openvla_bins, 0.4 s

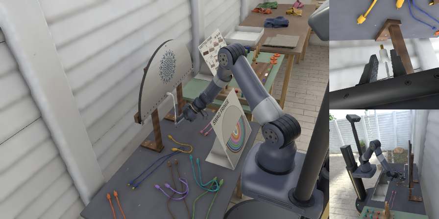R 71 77 1443, -71 63 32, 12 55 -83, 27. Base. Camera 1040, -10 -81 -57

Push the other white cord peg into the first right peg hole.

128 128 128 128 128 128 0 128 128 128
